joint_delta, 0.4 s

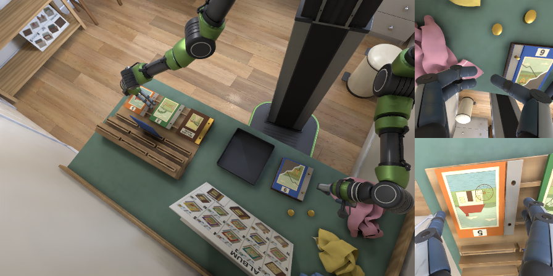R joints 64 25 44 -34 -41 -125, 289 -742 33, 0 1 -100, 16 99 1, 126, tips 0 -79 143, 12 76 145, -12 76 145. L joints 7 1 90 39 -98 81, 458 198 105, 0 0 -100, -8 -100 0, 21, tips 0 19 129, 12 -19 131, -12 -19 130. Torso joints 795. Base. Camera 677 -95 1011, -29 -23 -93, -36 92 -12

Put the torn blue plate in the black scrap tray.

R500465626550423432500t500495498i500505497m500505497 L399464497508595552501t500500500i500500500m500500500 B500500500
